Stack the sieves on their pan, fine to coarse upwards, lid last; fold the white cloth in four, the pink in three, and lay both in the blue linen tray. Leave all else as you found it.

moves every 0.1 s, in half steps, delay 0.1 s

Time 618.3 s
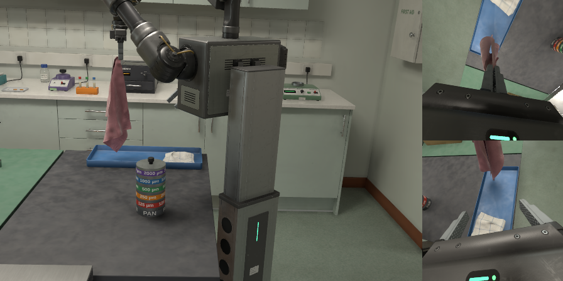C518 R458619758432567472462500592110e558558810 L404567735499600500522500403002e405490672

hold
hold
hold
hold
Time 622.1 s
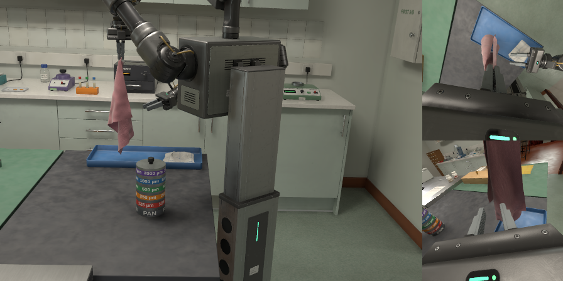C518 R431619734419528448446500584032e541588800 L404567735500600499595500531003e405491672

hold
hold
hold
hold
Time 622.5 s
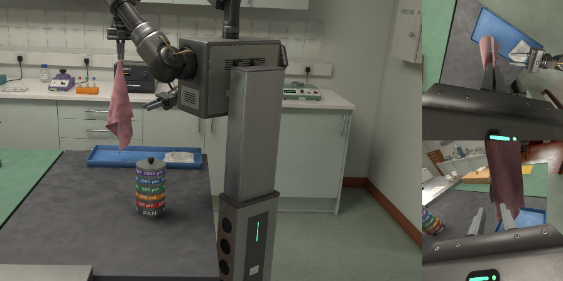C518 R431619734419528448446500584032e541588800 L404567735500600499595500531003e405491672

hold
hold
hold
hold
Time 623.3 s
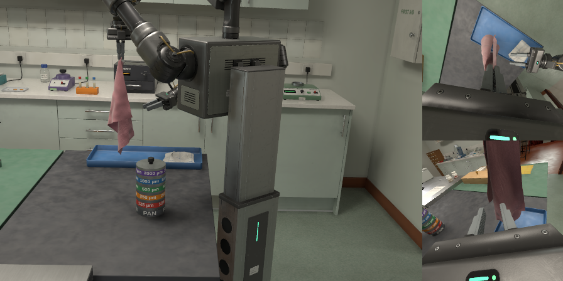C518 R431619734419528448446500584032e541588800 L404567735500600499595500531003e405491672

hold
R496500494500502500494
R492502488500508500500
R485506473500516500500e481518485
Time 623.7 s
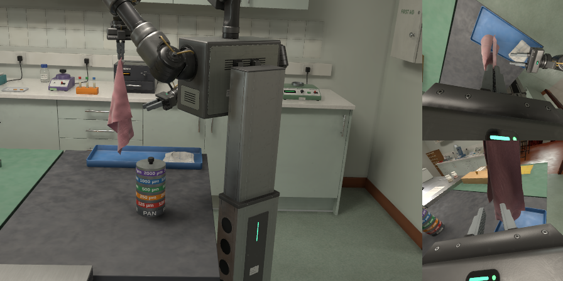C518 R430619733418528449447500585032e540589799 L404567735500600499595500531003e405491672

R477508463500522500500
R473508459500526500500
R473510461500526500500
R475508469500520500500
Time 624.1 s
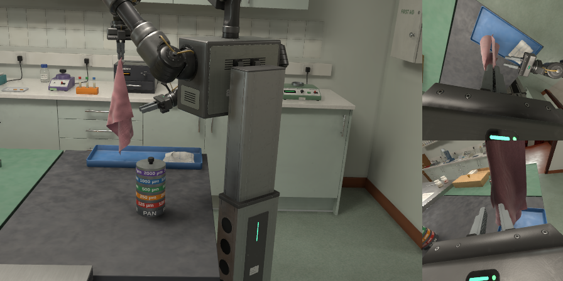C518 R425621726411528464462500593026e533597793 L404567735500600499595500531003e405491672

R477508479500512500500
R467510483
R455514482e459506474
R458512486e463500479
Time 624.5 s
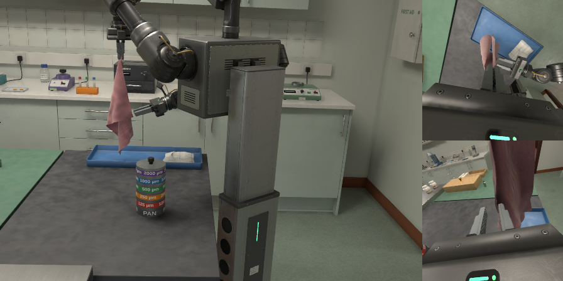C518 R420623721409528470469500595026e528601788 L404567735500600499595500531003e405491672

R472508491e477500485
R488502496
R498500498
hold
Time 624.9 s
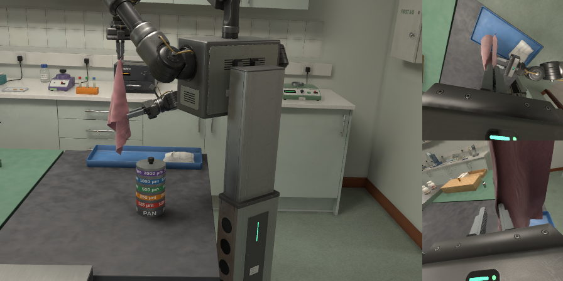C518 R413625719409528470469500595026e523601785 L404567735500600500595500531003e405491672

R502500500500500500474
hold
hold
hold
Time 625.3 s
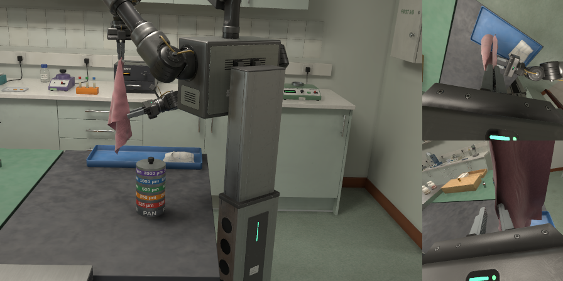C518 R413625719409528470469500595025e523601785 L404567735500600499595500531003e405491672

hold
hold
L500500500
R504498504502502496500 L496502502500496500500
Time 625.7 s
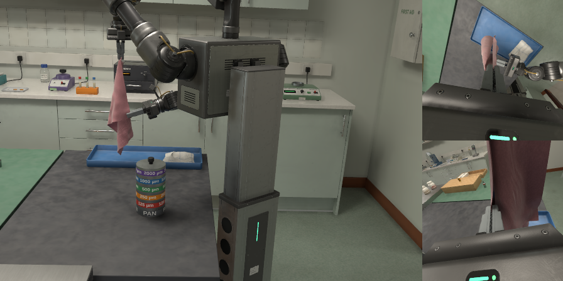C518 R413625719409528470469500595002e523601785 L404567735500600499595500531003e405491672

R510498510502502492500 L492506506500492500500
R517498519505502484500 L487514514500488498500
R523496527505504476500 L483520519500482498500
R527494533507506470500 L479520521500478498500
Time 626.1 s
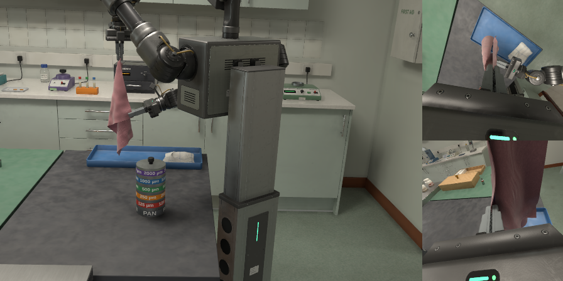C518 R416624722411536473471500596002e523594789 L402569737501600500593499538003e404493675

R527494531507508470500 L479520521500476498500
R521494525507506474500 L483516515500480498500
R519494521505504480500e482436511 L488514512500486498500
R523490525505504480500e487436514 L485514515502486498500
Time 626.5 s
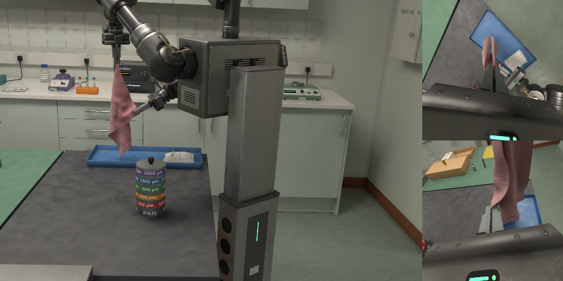C518 R421623728419554479476502597002e519580793 L398573741503600499585498552003e402497679

R531484533507504478500e490430512 L479520521502482500500
R536476543507506472500 L475526527500478500500
R538470551507508466500 L473530529500474498500
R534466553509508462500 L471530529502472496500
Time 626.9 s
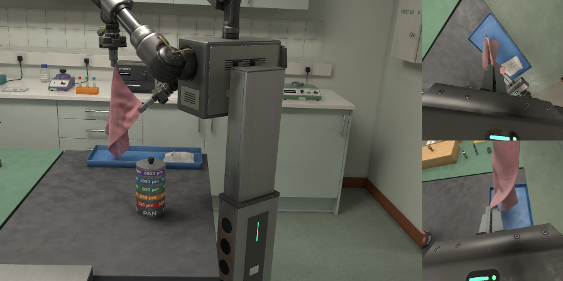C518 R428619736429568484480501598002e517563795 L393578746504600500577497564003e402503684

R530462551509508462500 L469530527502472498500e499526528
R524456551509510462500 L469528527502472498500
R520454551509508464500 L473526527502472498500
R514456549507506468500 L475526527502476498500
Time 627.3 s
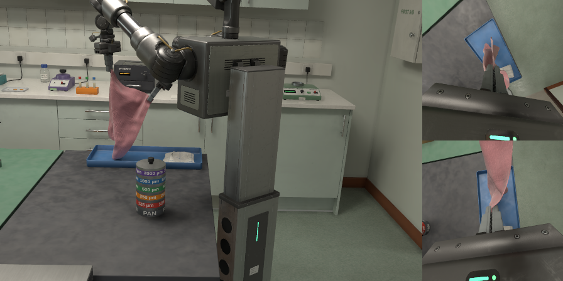C518 R434610748449586493486499599002e514543793 L387584752506600503561494579003e402510691

R508462542507506474500 L477524525502480498500
R503472532505506480500e485448475 L481520519500484500500
R501480522505504482500e485450473 L485514513500486500500
R499478524507504478500e475442459 L485514513502484498500
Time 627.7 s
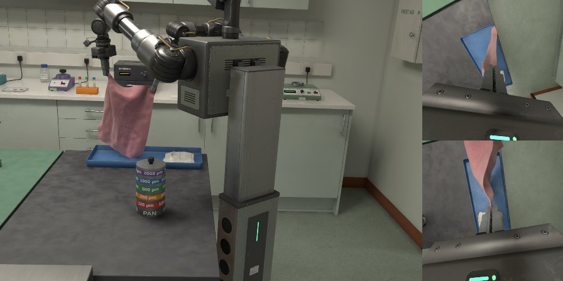C518 R436603756466594499490498599002e511531787 L382589757507600504549494587003e403515696

R499474530507506472500e468438447 L483518517504478498500
R495472534507506472500e462440437 L479520519502476500500
R495472534507506474500e462446433 L477520519502478500500
R497478528507506480500e468464443 L485516515502484498500
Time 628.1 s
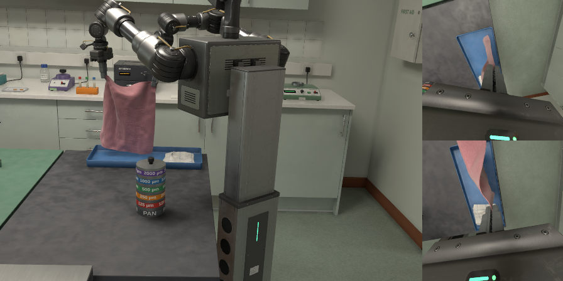C518 R435598763485599504493495600002e503518775 L378593761507600506535492593003e404521701

R497486518504504488500e479478461 L494508512500490498500
L498504506500496500500
R502496502
R502498500500500500500
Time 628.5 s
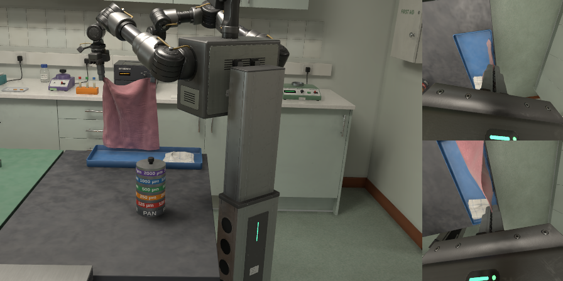C518 R435595766493599507495493600002e501515770 L376595763507599507529491595003e405523703

hold
hold
hold
hold
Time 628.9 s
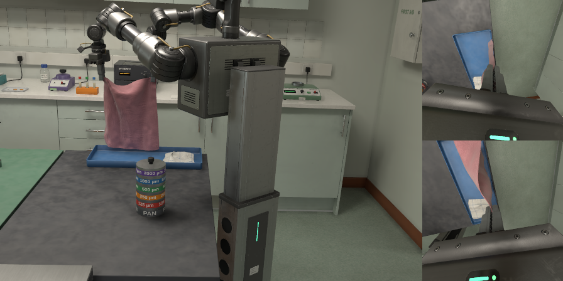C518 R435595766493600507495493600002e501515769 L377595763507599507529491595003e405523703

hold
hold
hold
R500500500
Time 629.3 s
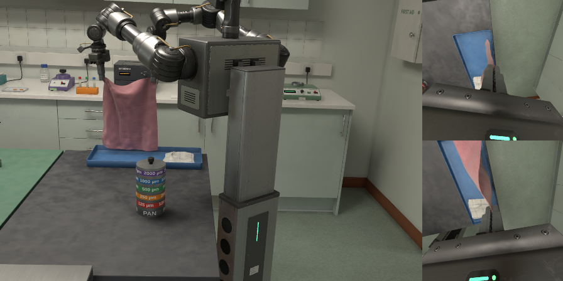C518 R435595766493600507495493600002e501515770 L377595763507599507529491595003e405523703

hold
hold
hold
hold
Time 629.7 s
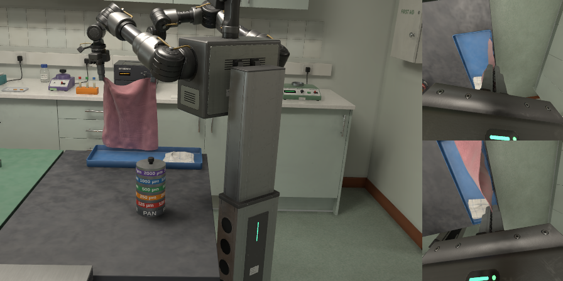C518 R435595766493600507495493600002e501516770 L377595763507599507529491595003e405523703

hold
hold
hold
hold
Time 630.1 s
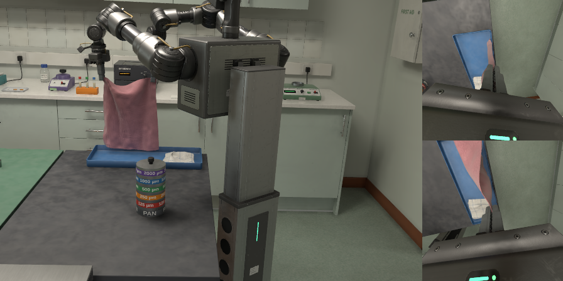C518 R435595766493600507495493600002e501516770 L377595763507599507529491595003e405523703

hold
hold
hold
hold
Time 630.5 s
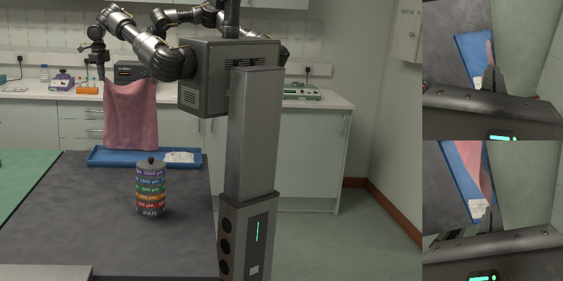C518 R435595766493600507495493600002e501516770 L377595763507599507529491595003e405523703

hold
hold
hold
hold
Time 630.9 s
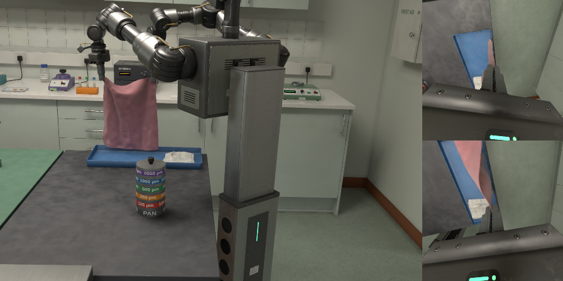C518 R435595766493600507495493600002e501516770 L377595763507599507529491595003e405523703

hold
hold
hold
hold
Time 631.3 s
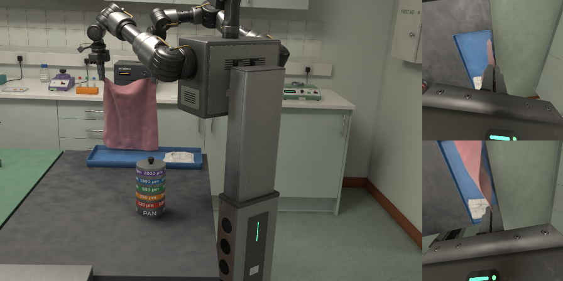C518 R435595766493600507495493600002e501516770 L377595763507599507529491595003e405523703

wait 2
R502502490 L498504488
R503506476e498492492 L495512476498500500500
R504510454498500500500e495490486 L492522454496500500500
R504514436496500500500e492498488 L488532436
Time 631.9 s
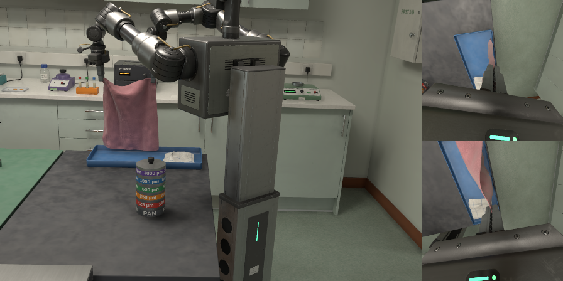C518 R435596763493600507495493600002e500514768 L376597760507600506529492595003e400523697

R505522428494500500500e488510492 L489540428498500500500
R505532428e484516491 L491546430496500500500
R504546436496500500500 L496554438
R506558444496500500500 L500562444496500498500
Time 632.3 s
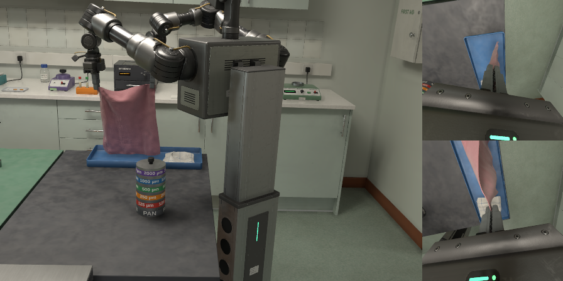C518 R436602748493600504494496600002e497518766 L373606745507600504529494595003e387526683

R506564448496500500500 L504566446496500498500
R504566450496500500500 L504568450496500500500
R501570466 L501570466
R500572488 L500572488
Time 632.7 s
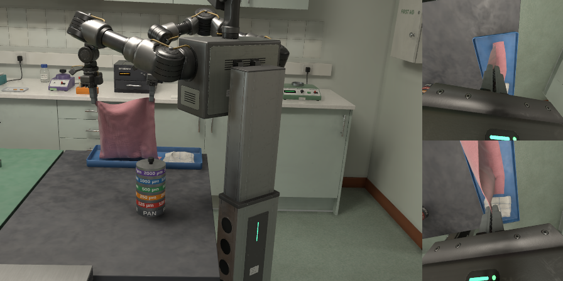C518 R437616737493600501494499600002e492528765 L374621734507600501529497596003e380534675

R499570522502502500500 L499570520502500500500e495558516
R498568548506500500500 L500566548504500500500e505568534
R500566560506500500500 L500566560506500500500
R498562560506500502500 L498564560506500500500
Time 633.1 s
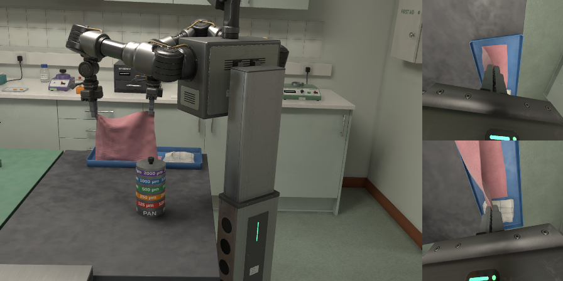C518 R436632742494600503494496600002e490539768 L374636739508600504529494595003e381547682

R498562556506500502500 L498562556508500500500e522558547
R498562552508500500500 L496560554508500502500e528566545
R498558544508500500500 L496558544506500502500e531564541
R499556532506500500500 L499556532506498500500
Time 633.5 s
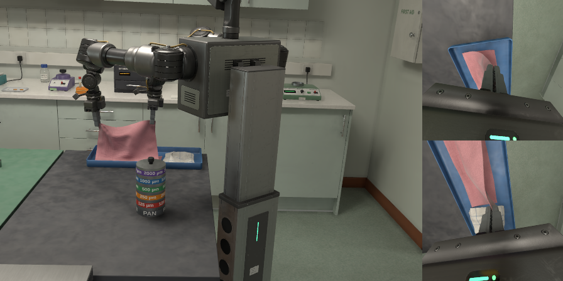C518 R436645754493599508494492599002e490548770 L373650751507599508529490595003e388561692

R500550512504502502500 L499548514512494498500
R500544492506500502500 L500540496516490499500e472542451
R501546468506500500500 L499538476520486497500
R502552452506500500500e485562475 L499542460522484495500
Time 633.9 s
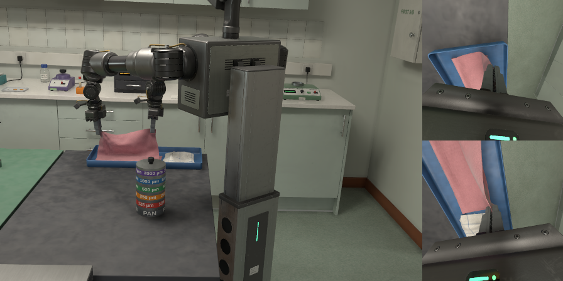C518 R436656756492599512495488599002e488556767 L373660753508598517524482595003e384570684

R502556448506500500500e491574476 L502546454524482495500
R504558450506500500500e491574470 L506546458524482495500
R504558452506500500500e489570462 L505546460524482495500e482564393
R504556450506500502500e493568460 L506544458524482495500e494574394
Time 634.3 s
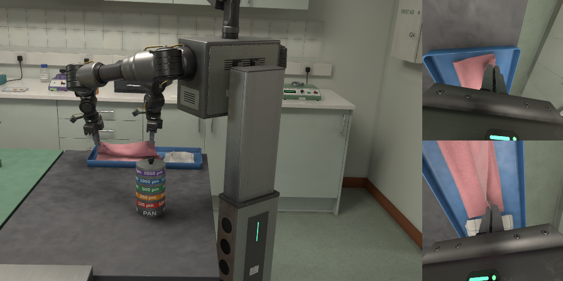C518 R436669745493598516495484599002e486572760 L373671744508593535511464593003e377582662

R504554450506500502500 L502544456522482495500e506574398
R504552452506500500500 L502542458522484497500
R501538466e497538466 L501532468516488497500
R503522480e505534484 L503518482510492496500
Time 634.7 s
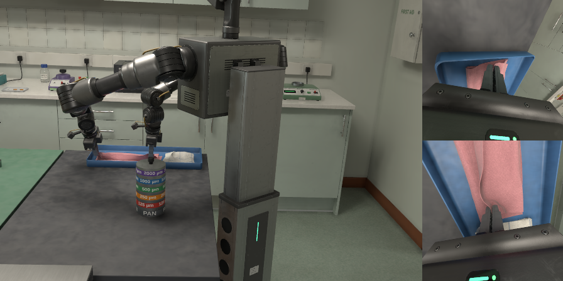C518 R437681734492598520494480598002e484583751 L374680735505586550498450587003e378594644

Re504522494 L502508496
R502504500500500500500 L502502502502500500500
hold
R500504500 L500502498
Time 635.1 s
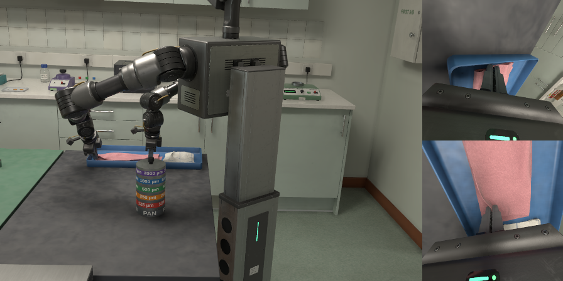C518 R437682733492598520495479598002e485585750 L374681734505585553495447585003e378595641

hold
hold
hold
R506498498 L504494496
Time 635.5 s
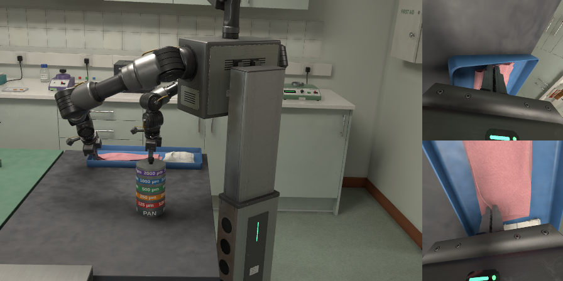C518 R437682733492598521495479598002e485585750 L374682733505585553495447585003e378595641

R510496496 L508490492
R514498497 L510496490
R514502497500500500513 L512502490500500500513
R510502498 L508502494
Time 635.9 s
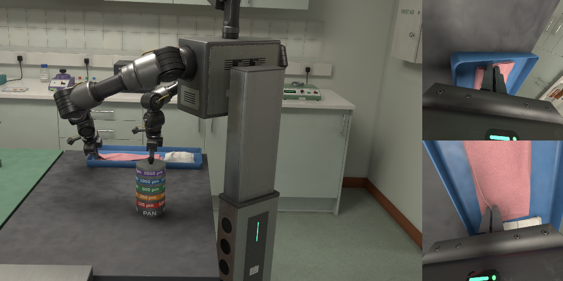C518 R439682732492598520495479598002e486585752 L376681732505585553496447585003e378594639

hold
hold
hold
hold
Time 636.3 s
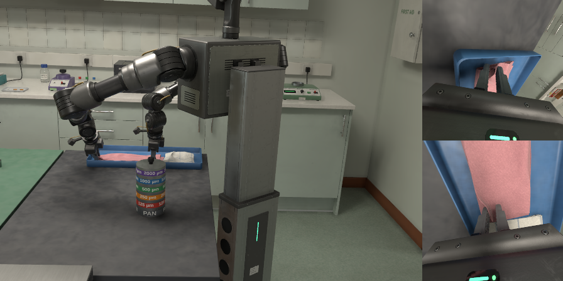C518 R440682732492598520495479598015e486586752 L376681731505585553496447585016e378594639

R500498498 L502500498
R500496490 L502496490
R503492480 L503492480
R503488476 L501488476
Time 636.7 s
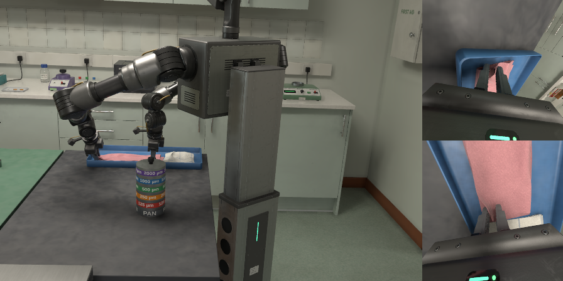C518 R440681730492598520495479598015e485585751 L376680729505585553495447585016e378594636

R501482478 L501484478498504502500
R501478486498500500500 L501478484492512504500
R500474492494500500500 L502474494488518504500
R502468498492500500500 L502468500484522505500
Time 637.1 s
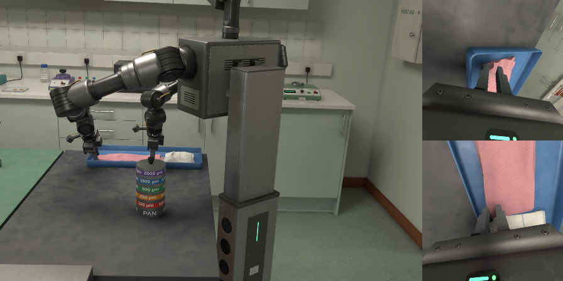C518 R440676726492598518495481598015e485583752 L377676726507587549503451587016e376590636

R502462500492500500500 L502462502482528507500
R500458500492500500500e499462522 L500458502482530507500
R502458498492500500500e497458520 L500458498480530507500
R500458498492500500500e499458520 L502458498480530507500
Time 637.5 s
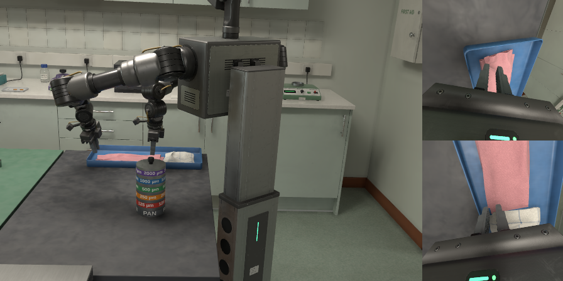C518 R440668726492599513494487599015e485576756 L377667726511593534525464590016e374582644

R500458500492502500500e499458518 L500458500480530507500
R502458502492500498500e503460520 L502458502480530507500
R502458500490500498500e505468520 L502458502482528507500
R500458500490500500500e507470522 L500458500482530507500
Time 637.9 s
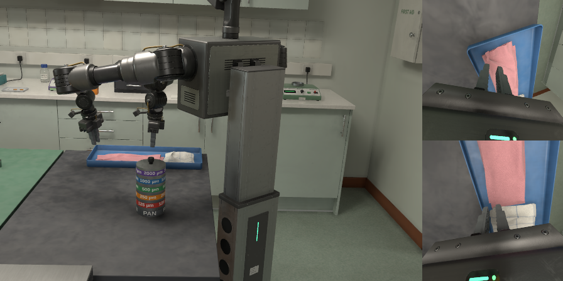C518 R440658726493600506495493600015e485568761 L377658726511598518546479586016e373574655

R500458500492500500500e503464518 L500458498480530507500e506452556
R500462498494500500500e505458514 L502462498482526507500e506446552
R502468498494500500500e504466510 L502468500486522505500e506448544
R502478500 L500478500490516504500e507460532
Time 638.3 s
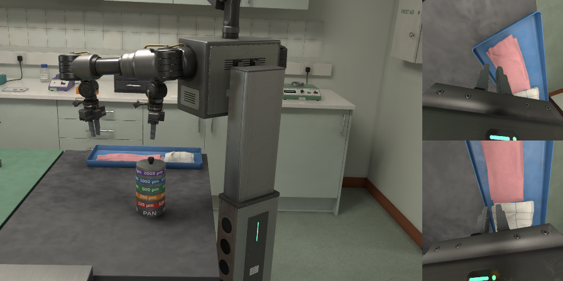C518 R440650726493600501495499600015e486560764 L377650725509600504563492577016e375563665

R500486500496500500500 L500486500492508502500e507476520
L500494500496504502500e504490512
hold
hold
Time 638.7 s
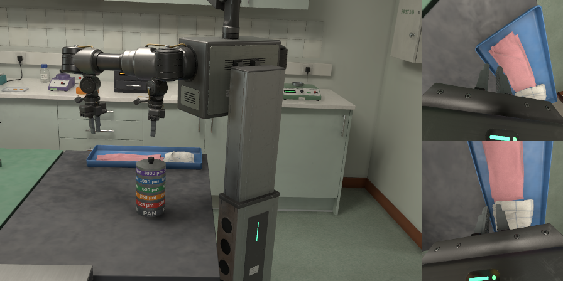C518 R440648726493600499495500600015e487559765 L377648726507600500567495574016e375560668

hold
hold
hold
hold
hold
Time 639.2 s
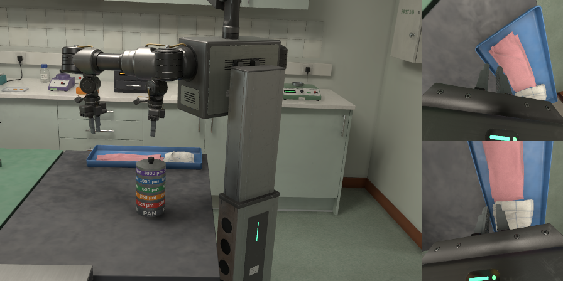C518 R440649726493600499495500600015e487559765 L377648725507600500567495574016e375560668

hold
hold
hold
hold
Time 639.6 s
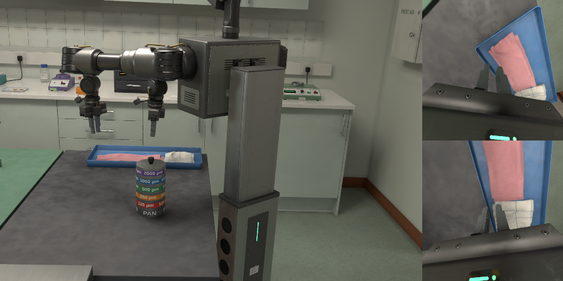C518 R440649726493600499495500600015e487559765 L377648725507600500567495574016e375560668

done
